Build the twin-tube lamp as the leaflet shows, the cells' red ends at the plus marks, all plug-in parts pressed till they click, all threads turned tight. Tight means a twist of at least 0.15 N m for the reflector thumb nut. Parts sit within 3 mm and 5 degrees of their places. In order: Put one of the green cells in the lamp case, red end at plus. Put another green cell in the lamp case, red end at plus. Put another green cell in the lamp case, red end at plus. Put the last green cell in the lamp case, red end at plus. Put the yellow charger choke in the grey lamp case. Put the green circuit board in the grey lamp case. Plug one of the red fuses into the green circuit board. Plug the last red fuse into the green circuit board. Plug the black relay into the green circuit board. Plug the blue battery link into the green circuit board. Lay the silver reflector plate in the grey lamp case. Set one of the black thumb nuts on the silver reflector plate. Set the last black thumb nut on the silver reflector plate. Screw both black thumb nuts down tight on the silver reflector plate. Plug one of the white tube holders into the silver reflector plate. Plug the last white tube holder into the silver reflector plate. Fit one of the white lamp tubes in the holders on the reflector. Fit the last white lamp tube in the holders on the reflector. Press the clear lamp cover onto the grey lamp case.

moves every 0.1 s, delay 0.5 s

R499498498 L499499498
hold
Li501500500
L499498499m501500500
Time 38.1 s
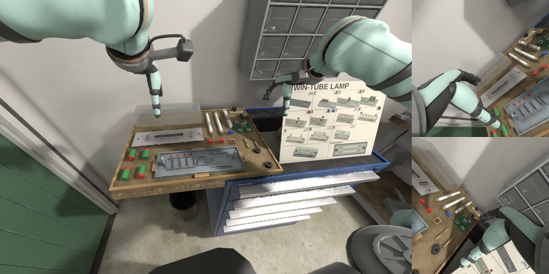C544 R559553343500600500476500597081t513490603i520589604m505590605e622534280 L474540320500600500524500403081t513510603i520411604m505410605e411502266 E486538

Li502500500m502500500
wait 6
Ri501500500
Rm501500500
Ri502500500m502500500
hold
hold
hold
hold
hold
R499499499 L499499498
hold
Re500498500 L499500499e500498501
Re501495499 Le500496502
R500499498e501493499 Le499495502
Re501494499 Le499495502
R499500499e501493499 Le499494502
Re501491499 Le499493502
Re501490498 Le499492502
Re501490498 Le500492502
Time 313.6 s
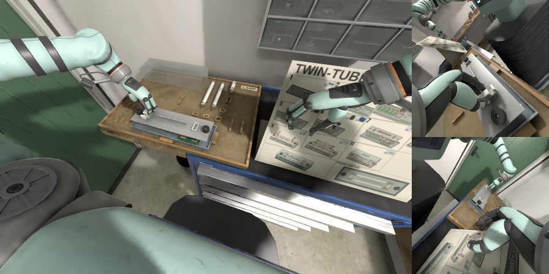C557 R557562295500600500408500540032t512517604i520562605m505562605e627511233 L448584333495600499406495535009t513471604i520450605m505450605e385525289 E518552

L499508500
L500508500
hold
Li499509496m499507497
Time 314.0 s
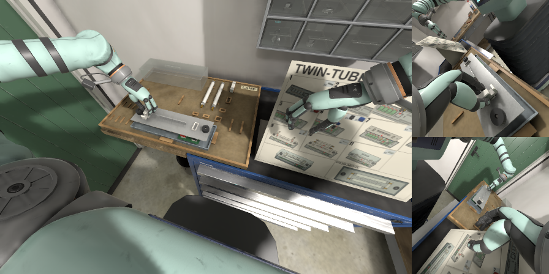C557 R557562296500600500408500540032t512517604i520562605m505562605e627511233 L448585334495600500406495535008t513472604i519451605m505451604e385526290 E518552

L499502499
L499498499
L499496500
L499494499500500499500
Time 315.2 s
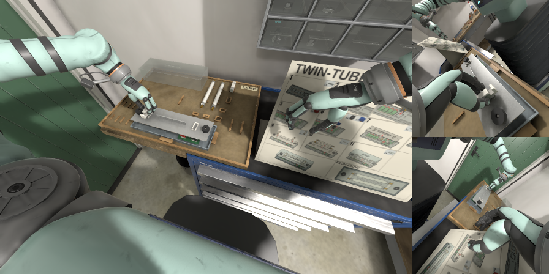C557 R557562295500600500408500540032t512517604i520562605m505562605e627511233 L448584333496600499406496535009t512472604i520451605m505451604e385525289 E518552

L500495499
L500495499
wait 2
Lt503478491i498511496m499511495
hold
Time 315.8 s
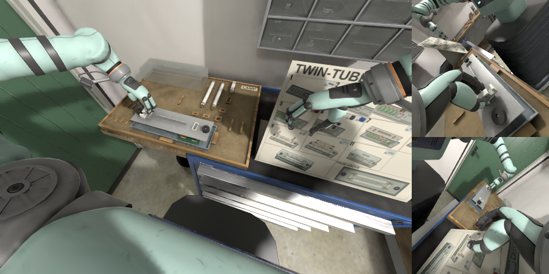C557 R557562295500600500408500540032t512517604i520562605m505562605e627511233 L448583333496600499406496535009t512472604i520451605m505451604e385525289 E518552

hold
L501501499495499501500
L501504500491498501500
L501505501494499500500
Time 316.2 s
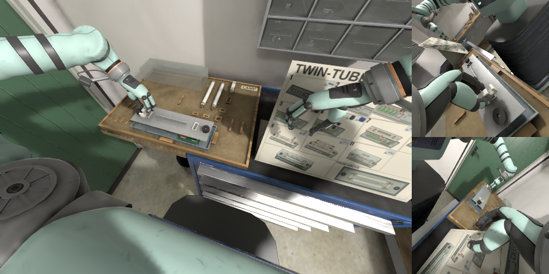C557 R557562295500600500408500540032t512517604i520562605m505562605e627511233 L448583333496600499406496535009t513472604i520451605m505451604e385525288 E518552

L500504500
L500502498
L500501498
hold
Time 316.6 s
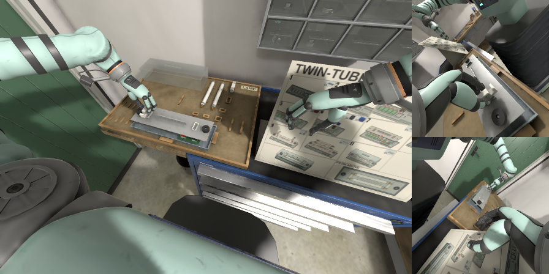C557 R557562295500600500408500540032t512517604i520562605m505562605e627511233 L448584333495600492406498534008t513472605i520451605m504451604e386526291 E518552

L500501499
hold
hold
L500504498
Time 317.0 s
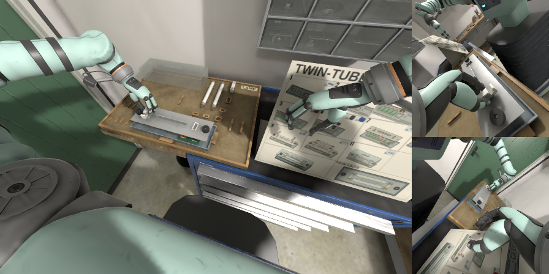C557 R557562295500600500408500540032t512517604i520562605m505562605e627511233 L448585334495599491406499534008t513472605i520451605m504451604e387527292 E518552

L500506498
L499507499
L499508499t502478491i498509496m500509496
hold
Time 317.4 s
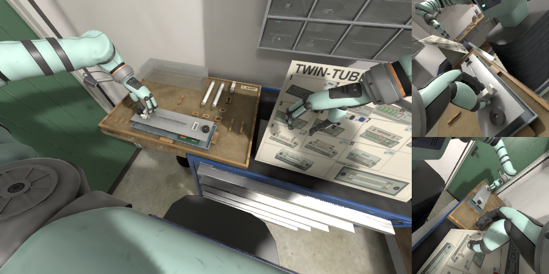C557 R557562295500600500408500540032t512517604i520562605m505562605e627511233 L448585334495599491406499534008t513472605i520451605m504451604e387527292 E518552

L499507500t502479492i498508497m500508497
hold
Lt502478492i499508498m500506499
L499503499
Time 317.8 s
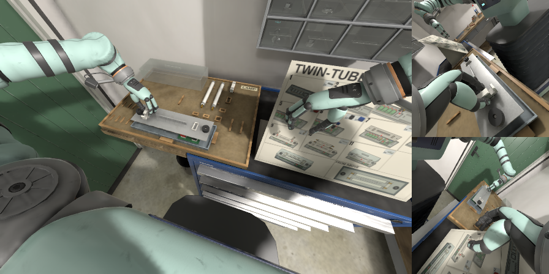C557 R557562296500600500408500540032t512517604i520562605m505562605e626511234 L448586334495600491406499534008t513473605i520452605m504452603e387527293 E518552

L499500499
L499498499
L499497499m500508497
L500497499
L500496499
Lt501480492i499510496m499510495
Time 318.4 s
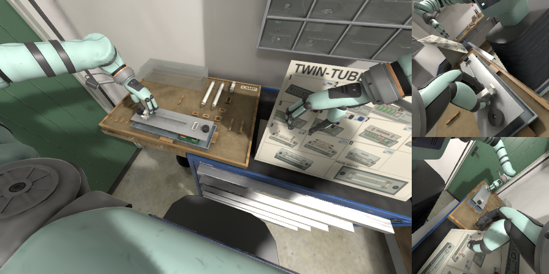C557 R558562296500600500408500540032t512517604i520562605m505562605e626511234 L448586334495599491406499534008t513473605i519451605m505452604e387527293 E518552

hold
L500498498
hold
hold
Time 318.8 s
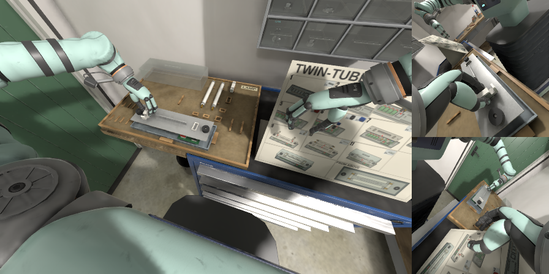C557 R557562295500600500408500540032t512517604i520562605m505562605e627511233 L448586334495599491406499534009t514472605i519450605m506451605e386527292 E518552

L500502499t502479492
L500506499t502478491m498511494
L500507498
L499508499
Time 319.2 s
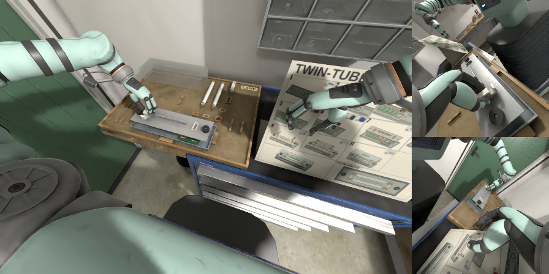C557 R557562295500600500408500540032t512517604i520562605m505562605e627511233 L448585333495599491406499534008t513472605i520451605m506451605e386527291 E518552

L499508500
L499508499t502476490m501507497
hold
L499507500
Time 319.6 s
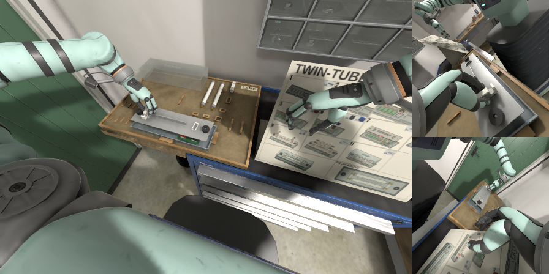C557 R557562295500600500408500540032t512517604i520562605m505562605e627511233 L448586334495599491406499534008t514472605i520451605m505452604e386527292 E518552

L499503499
L499499499
L500497499
L500495498
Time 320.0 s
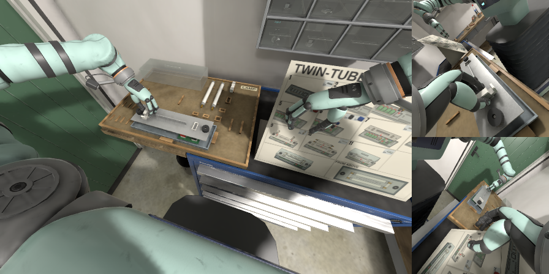C557 R557562296500600500408500540032t512517604i520562605m505562605e626511234 L448587334495600491406499534008t513473605i520452605m505452603e386528293 E518552

L500494498
hold
Lt502478491i498511496m498510496
hold
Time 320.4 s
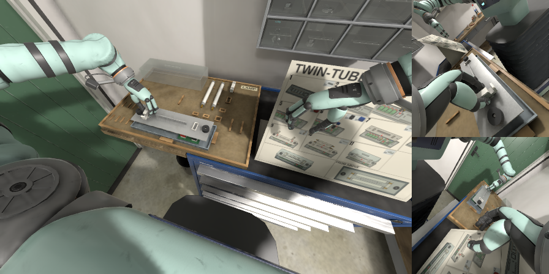C557 R557562296500600500408500540032t512517604i520562605m505562605e627511233 L448587334495599491406498534008t514472604i520451605m506451604e387527292 E518552

hold
hold
hold
L500497499
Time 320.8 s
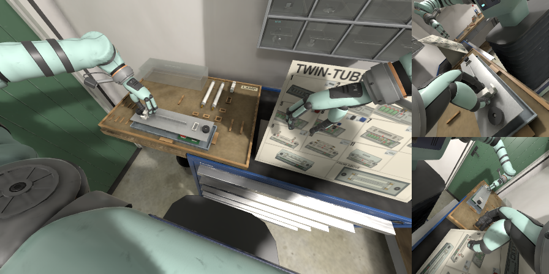C557 R557562295500600500408500540032t512517604i520562605m505562605e627511232 L448586333495599491406499534008t514471604i521450605m506450604e386527291 E518552

L500496499
L501495499
L501495498
L500496498
